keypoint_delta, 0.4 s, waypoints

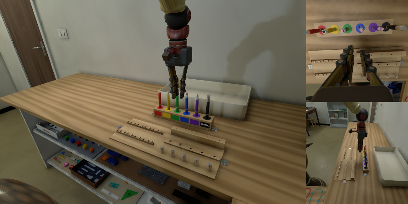R 85 275 633, 1 100 1, 85 0 -53, 16. Base. Camera 436, -3 44 90, 100 7 0

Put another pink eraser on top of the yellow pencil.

R492599379498500497498500497 B500500500
